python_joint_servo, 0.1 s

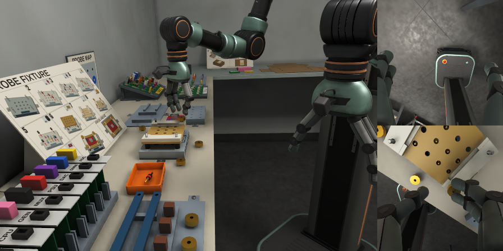R joints 14 7 93 7 -107 91, 489 -280 117, 0 0 -100, -1 -100 0, 32, tips 0 -25 146, 12 24 147, -12 24 147. L joints 13 -9 93 -10 -106 89, 484 182 114, 0 0 -100, 0 -100 0, 126, tips 0 75 145, 12 -74 147, -12 -74 147. Torso joints 880. Base. Camera 941 364 348, -56 -75 -35, -79 61 -5
right.servo_j([0.244, 0.124, 1.626, 0.125, -1.866, 1.583])
right.gripper.move(0.032)
right.move_thumb(0.000, -0.025, 0.146)
right.move_index(0.012, 0.024, 0.147)
right.move_middle(-0.012, 0.024, 0.147)
left.servo_j([0.229, -0.166, 1.629, -0.168, -1.857, 1.561])
left.gripper.move(0.126)
left.move_thumb(0.000, 0.075, 0.145)
left.move_index(0.012, -0.074, 0.147)
left.move_middle(-0.012, -0.074, 0.147)
torso.move(0.880)
base.move(0.000, 0.000, 0.000)

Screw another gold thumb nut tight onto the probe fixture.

right.servo_j([0.335, 0.009, 1.513, 0.010, -1.845, 1.095])
right.gripper.move(0.033)
right.move_thumb(0.000, -0.026, 0.146)
left.servo_j([0.228, -0.167, 1.631, -0.169, -1.858, 1.560])
